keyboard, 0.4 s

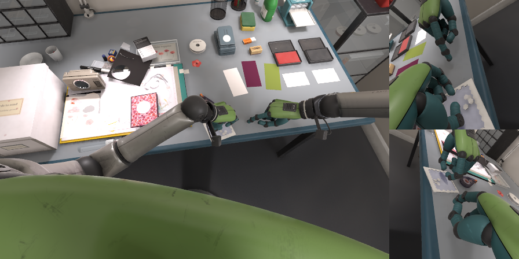R 263 664 309, -23 97 -4, -92 -21 33, 0, tips 32 78 94, 29 109 122, 6 40 64, -10 38 59, -22 37 55. L 104 658 297, 2 100 2, -91 2 -41, 4, tips 17 -33 106, 18 -61 107, 7 -44 74, -10 -40 66, -21 -39 60. Camera 681, 0 92 40, 100 0 0

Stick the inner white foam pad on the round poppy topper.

R> a21 f3 w38 k6 q15 l1 L> a5 s3 q11
